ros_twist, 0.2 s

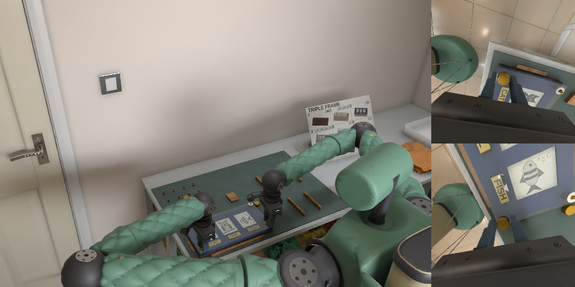R 513 8 58, 0 0 -100, 99 -15 0, 32. L 516 305 58, 0 0 -100, 100 4 0, 28. Base. Camera -443 774 1188, 75 -40 -53, -47 -88 1

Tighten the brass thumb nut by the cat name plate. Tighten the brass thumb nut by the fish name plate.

right_twist: {linear: {x: -0.002, y: 0.001, z: 0.000}, angular: {x: -0.02, y: 0.01, z: -1.88}}
right_gripper: {position: 0.018}
left_twist: {linear: {x: 0.003, y: -0.002, z: 0.002}, angular: {x: 0.04, y: -0.02, z: -1.84}}
left_gripper: {position: 0.018}
cmd_vel: {linear: {x: 0.000, y: 0.000}, angular: {z: 0.00}}
